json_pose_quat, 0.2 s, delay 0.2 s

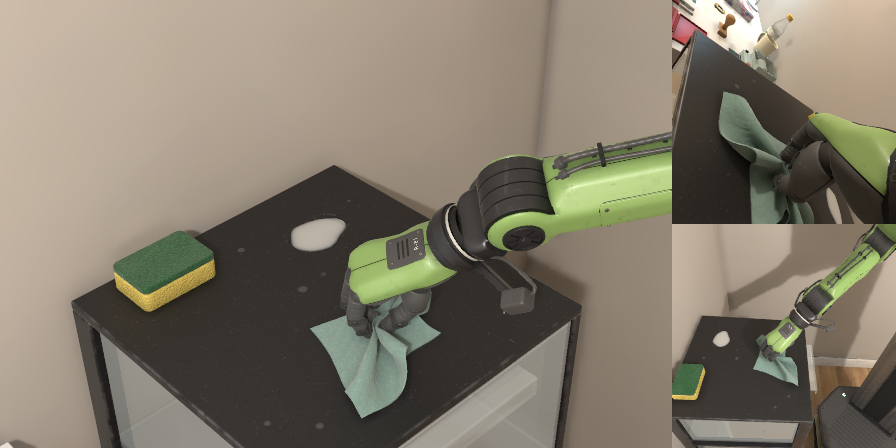R 411 -347 15, 11 -33 -94, 99 10 8, 0, tips 16 39 123, 21 56 124, 4 50 125, -12 50 122. Camera 404 523 768, 5 -81 -58, -100 -4 -2
{"arm": {"position": [0.411, -0.347, 0.015], "rotation": [0.156, 0.665, 0.726, -0.086], "gripper": 0.000, "thumb": [0.016, 0.039, 0.123], "index": [0.021, 0.056, 0.124], "middle": [0.004, 0.050, 0.125], "ring": [-0.012, 0.050, 0.122]}}

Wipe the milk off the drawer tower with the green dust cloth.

{"arm": {"position": [0.412, -0.348, 0.022], "rotation": [0.158, 0.668, 0.723, -0.078], "thumb": [0.017, 0.056, 0.116], "index": [0.020, 0.047, 0.121], "middle": [0.004, 0.043, 0.121]}}
